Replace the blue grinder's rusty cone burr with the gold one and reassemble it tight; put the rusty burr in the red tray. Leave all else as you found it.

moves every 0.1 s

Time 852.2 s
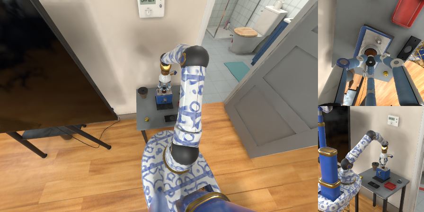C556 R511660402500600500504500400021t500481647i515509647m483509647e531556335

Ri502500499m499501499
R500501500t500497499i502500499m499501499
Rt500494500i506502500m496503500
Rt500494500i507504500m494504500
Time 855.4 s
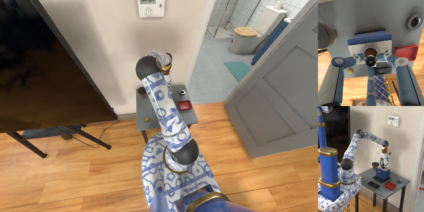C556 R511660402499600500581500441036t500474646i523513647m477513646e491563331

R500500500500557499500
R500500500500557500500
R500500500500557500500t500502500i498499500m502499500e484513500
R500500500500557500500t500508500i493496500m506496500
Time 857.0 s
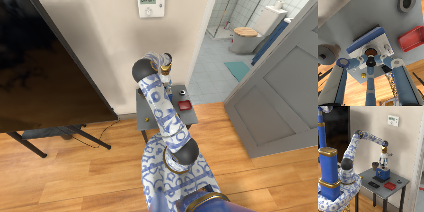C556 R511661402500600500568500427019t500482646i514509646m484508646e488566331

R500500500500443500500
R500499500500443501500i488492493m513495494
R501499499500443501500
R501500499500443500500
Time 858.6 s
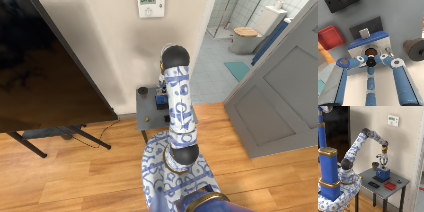C556 R511660402500600500419500558018t500483646i515508646m485508646e514555333

R500500500500443500500e512500501
R500500500500443500500
R500500500500444500500
R500500500499443500500
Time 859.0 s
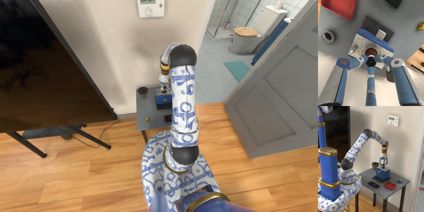C556 R511660403500600500402500479018t500483646i515508646m485509646e520555333

R500500499500443500500
R500500499500443500500
R500500499500443500500
R500500500500443500500t500508497i490493495m511497495
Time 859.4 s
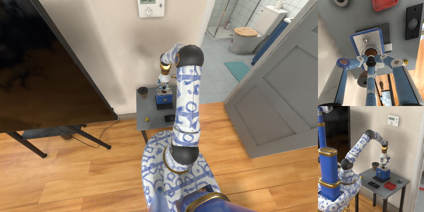C556 R511660402500600500450500414018t500483646i515508646m485508646e527555334

R500500500500443501500t500503499i497498498m504499498
R501501500500447500500t500499500i501500500m499500500
R501501500500466500500t500499500i501501500m499501500
Rt500498500i502500500m499501500
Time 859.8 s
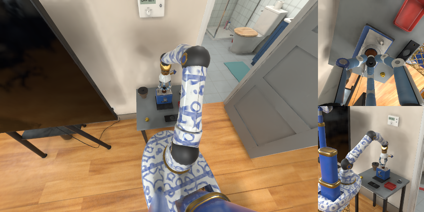C556 R511660402500600500509500400022t500481647i516510646m482509646e532557335

R500500500t500498500i502501500m499502500
R500500499500500500500t500494500i505502500m496504500
Rt500494500i505503500m494504500
R500499500500502500500i505503500m496503500
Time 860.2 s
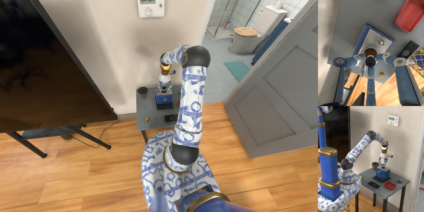C556 R511660402500600500509500400033t500475647i521512646m478512646e532557335

R500499501500519500500
R500500500500541500500t500499500
R499500500500554500500
R500500500500557500500
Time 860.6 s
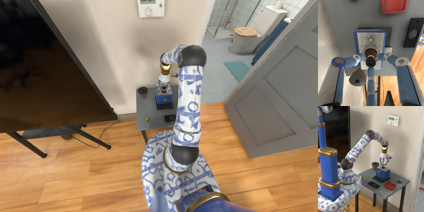C556 R511660402500600500451500413036t500474647i523513646m478513646e529556334

R500500500500557500500
R500500500500557500500
R500499500500556500500
R500499500500556500500
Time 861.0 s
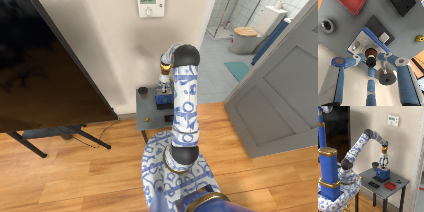C556 R511660402499600500403499477036t500474647i523513646m478513646e523555333

R500500500499557500500
R500500500499557500500
R500500500500557499500
R500500499500557499500
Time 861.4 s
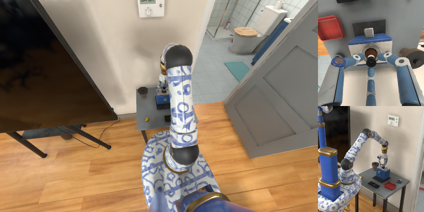C556 R511660402500600500418500557036t500474647i523513646m478513646e517555333

R500500500500557500500
R500500500500556500500
R500500500500556500500
R500500500500557500500
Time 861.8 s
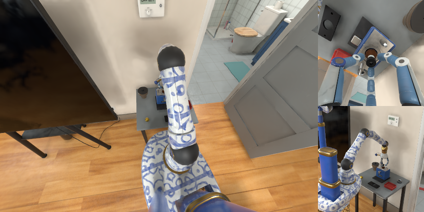C556 R511660402500600500487500599036t500474647i523513646m478513646e511556332

R500500500500557500500e481504499
R500500500500557500500
R500500500500557499500
R501500500500557499500
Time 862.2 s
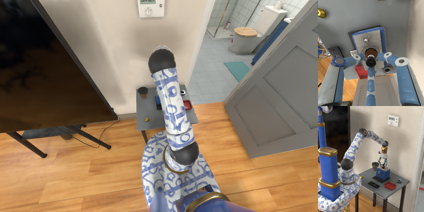C556 R511660402500600500565500576036t500474647i523513646m478513646e503558332

R500500500500557500500
R500499499500557500500
R500500499500556500500
R500500500500557500500
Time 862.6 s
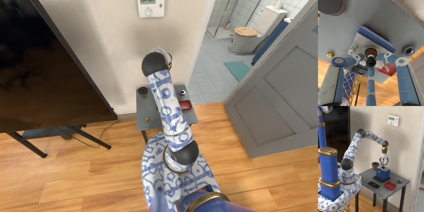C556 R511660402499600500600501503036t500474647i523513646m478513646e497560331

R500500500500557500500
R500500500500556499500
R500500500500557499500
R500500500500557500500
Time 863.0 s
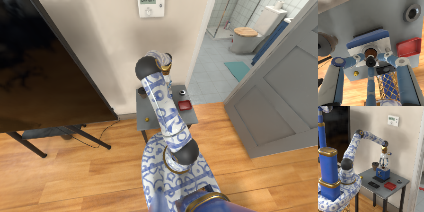C556 R511660402500600500569500428036t500474647i523513646m478513646e491563331

R500500500500557500500e483512500
R500500500500557500500t500502500i499500500m501499500
R500500500500556500500t500507500i495497500m506496500
R501500500500555500500t500511500i491495500m509494500
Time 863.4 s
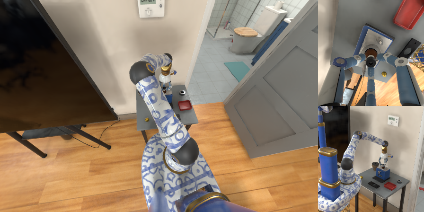C556 R511661402499600500494500400030t500478647i521512646m480511647e485568331

R500500500499538500500t500501500i499499500m502499500
R500500500499516500500t500504498i494497498m506497497
R500500499500503500500t500507496i491495495m509495495
Rt500513495i486492493m514492493
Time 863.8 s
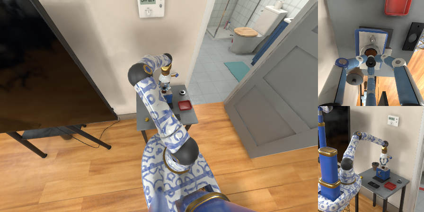C556 R511661402499600500470500405020t500482646i516509645m485509645e483570331

R500499500t500510497i490494496m511493495
R500499500500498500500t500507498i493496498m508495497
R500499500500481500500i493496497
R500499500500459500500m509495496
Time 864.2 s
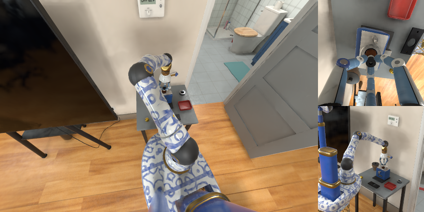C556 R511661402499600500488500401019t500482646i515509646m485508646e483569331

R500500500500446500500t500508496i492496496m510495495
R500500500500443500500t500509496i491495495m511494494e511491500
R500500500500443500500t500510495i489494494m513493493
R500500499500443500500
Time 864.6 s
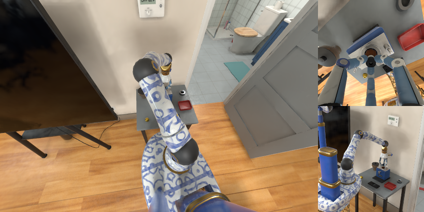C556 R511661402500600500565500424019t500483646i515509645m485509646e488565331

R500499499500443500500
R500499499500443500500
R500499499500443501500
R500500499500443501500
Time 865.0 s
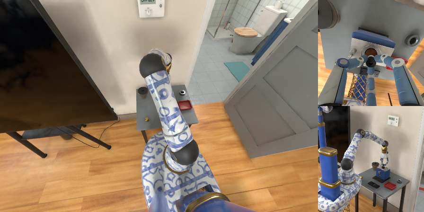C556 R511661402500600500600500497019t500483646i515509645m485509646e495561331

R501500500500443500500
R501499499500443500500
R500499500500443501500e513495501
R501500500500443501500
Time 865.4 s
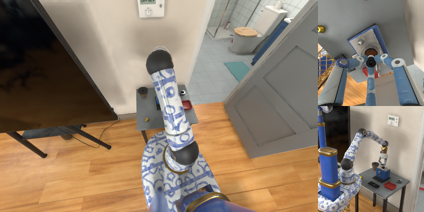C556 R511661402500600500569500572018t500483646i515509645m485509646e501558332

R501500500500443500500
R501499500500443500500
R500500500500443500500
R501500500500443500500
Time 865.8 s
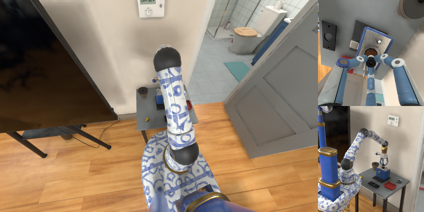C556 R511661402500600500493500600018t500483646i515509645m485509646e508556332

R501499500500443500500
R501500500499443500500
R500500500499443500500
R500500500500444501500
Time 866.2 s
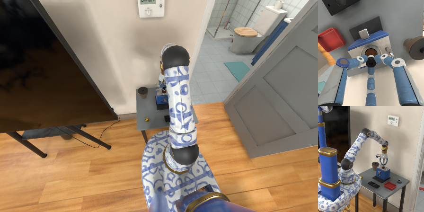C556 R511660402500600500421500562018t500483646i515509645m485509646e514555333

R500500500500443501500
R500500500500443500500
R500500500500443500500
R500500500500443500500
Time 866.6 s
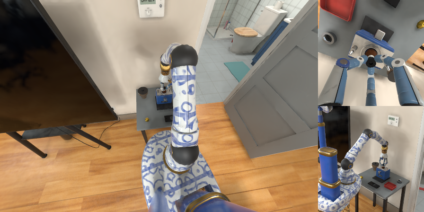C556 R511660402500600500401500483018t500483646i515509645m485509646e521555333

R500500500500443500500
R500500500500443500500
R500500500500443500500e512502501
R500500500500443500500t500508497i490495496m511494495
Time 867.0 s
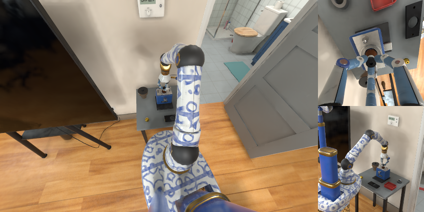C556 R511660402500600500438500422018t500483646i515509645m485509646e527555334

R500500500500444500500t500504499i496498499m505497498
R500500500500445501500t500499500i501500500m499500500
R500500500500462500500i501500500m499501500
R500500500500484500500t500498500i502501500m499501500
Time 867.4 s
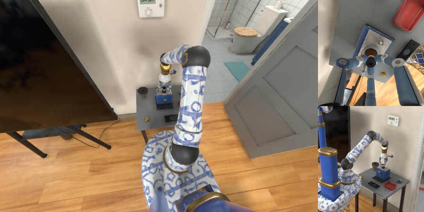C556 R511660403500600500506500400022t500481646i516510646m483509646e532557335

Rt500498500m499501500
Rt500495500i504502500m496503500
R500500500500500500500t500494500i505503500m495503500
R500500500500501500500
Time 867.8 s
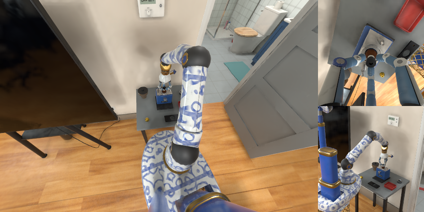C556 R511660403500600500509500400032t500476646i520512646m479512646e533557335

R500500499500519500500m497502500
R500500499500541500500t500499500
R500500500500554500500
R500500501500557500500i501500500
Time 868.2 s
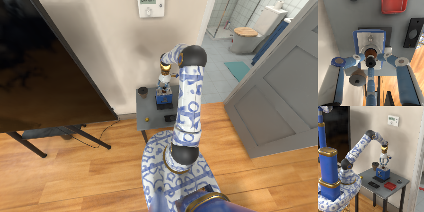C556 R511660402500600500461500408036t500474646i522513646m477513646e529556334

R500499500500557500500
R500499500500557500500
R500500500500557500500
R501500500500557500500
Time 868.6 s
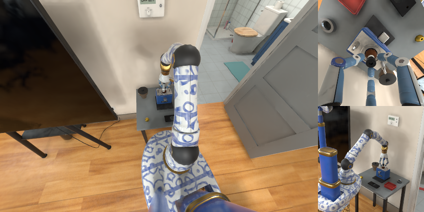C556 R511660402499600500403499478036t500474646i523513646m477513646e523555333

R500500500499557500500
R500499500499556500500e481500499
R500500500500557499500
R500500500500557499500
